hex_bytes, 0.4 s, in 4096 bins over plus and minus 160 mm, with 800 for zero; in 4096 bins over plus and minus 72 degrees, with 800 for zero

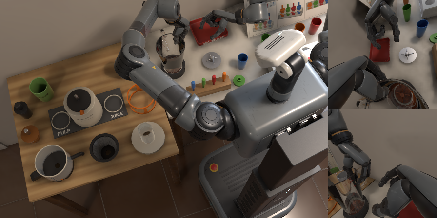R 64 1461 929, -65 64 -41, -61 -11 79, 29, tips 17 13 124, 26 74 125, 6 44 75, -13 41 66. L -60 1455 890, -24 91 -34, -52 -42 -74, 7, tips 17 -33 124, 24 -58 125, 6 -57 125, -14 -58 121. Base. Camera 1629, -8 93 37, 100 8 0

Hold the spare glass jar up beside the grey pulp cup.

800800800800800800F1C8048BD7E57FA7767E48007F97E78008007EE7FC800800800800800FF08017B880180A7E07F68007DC7F780583A801800800800
